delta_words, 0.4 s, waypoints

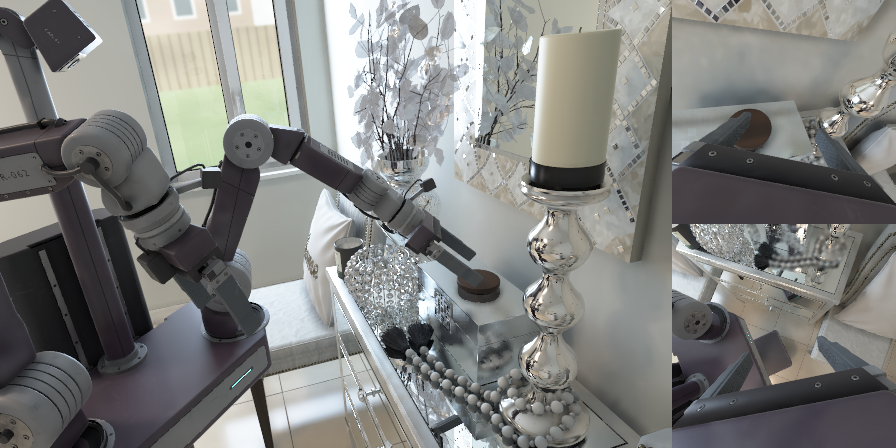R -188 320 523, 24 94 23, 73 -2 -68, 110. L 234 439 808, 75 64 -17, -18 -5 -98, 110. Camera 672, -4 37 93, 100 10 0

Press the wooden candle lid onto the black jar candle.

R down 1 L right 5 away 20 tipaway 0
